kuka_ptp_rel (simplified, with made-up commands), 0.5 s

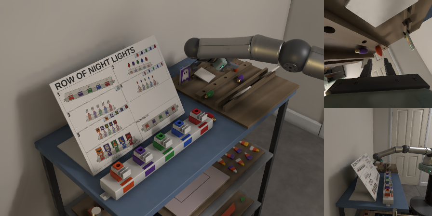R joints 5 76 -26 36 -27 97 -42, 620 -305 944, -57 -64 -51, 58 -76 31, 34. Torso joints 537. Base. Camera 493 1015 1703, 24 -76 -61, -95 -30 0

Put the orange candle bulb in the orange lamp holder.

PTP_REL {A1 0.99, A2 1.10, A3 1.49, A4 1.27, A5 -2.71, A6 -3.16, A7 -12.42}
